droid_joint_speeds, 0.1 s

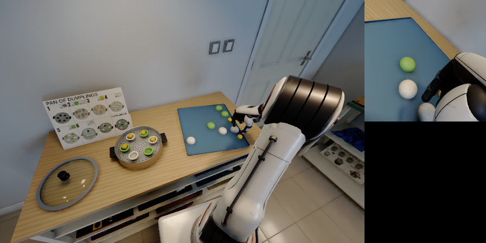R joints 53 23 104 33 57 -112, 500 -369 107, 0 1 -100, 97 23 0, 27, tips 21 33 177, 22 101 178, 9 62 105, -14 57 94, -30 55 85. Torso joints 528. Base. Camera 19 131 749, 69 -20 -70, -29 -96 0

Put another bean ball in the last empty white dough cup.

[0.10, 0.31, -0.16, 0.10, -0.05, -0.20, 0.80, 0.000, 0.000, 0.000, 0.000, 0.000, 0.000, 0.000, 0.000, 0.000, 0.000, 0.000, 0.000, 0.000, 0.000, 0.000, 0.001, 0.000, 0.000, 0.00]
